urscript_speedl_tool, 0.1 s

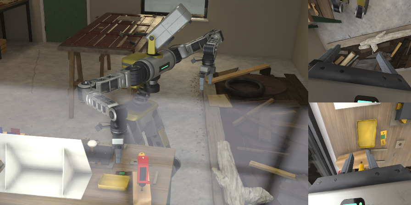R -121 859 1403, 1 100 0, -3 0 100, 36. L 322 763 2066, 0 100 0, 50 0 86, 110. Base. Camera 1027, 1 39 92, 100 -3 0

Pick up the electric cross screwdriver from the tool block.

speedl(in_tool([-0.121, -0.163, -0.186, 0.00, 0.00, 0.00]), a=5) # right
rq_move(171) # right
speedl(in_tool([0.000, 0.000, 0.000, 0.00, 0.00, 0.00]), a=5) # left
rq_move(0) # left
set_base([0.000, 0.000, 0.00])
